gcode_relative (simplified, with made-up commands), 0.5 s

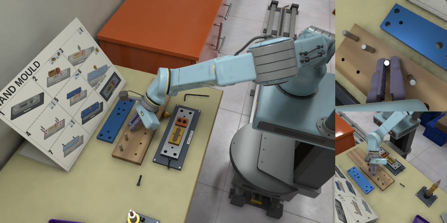R 578 395 786, 49 50 -71, 70 -71 -1, 8. Camera 289 852 1520, 21 -58 -79, -95 -33 -1

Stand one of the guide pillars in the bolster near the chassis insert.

G91 G1 X-1.1 Y0.6 Z22.8 A0.0 B0.0 C0.0 S0.0
